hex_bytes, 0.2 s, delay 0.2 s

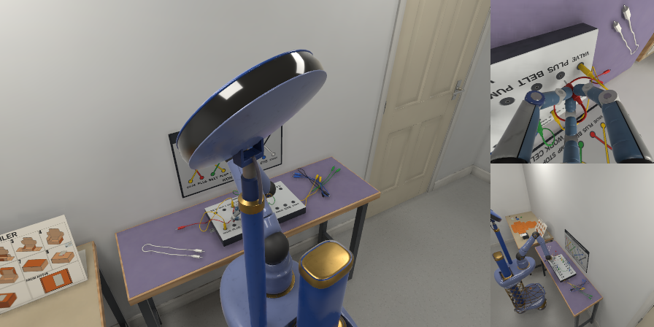R -109 1059 1091, -61 77 16, -75 -63 18, 7, tips 0 -9 144, 12 4 146, -12 4 146. Base. Camera 1157, -3 57 82, 100 6 0

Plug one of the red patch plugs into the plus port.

80B7DC823800800800FFF800800800800800800800800800800800800
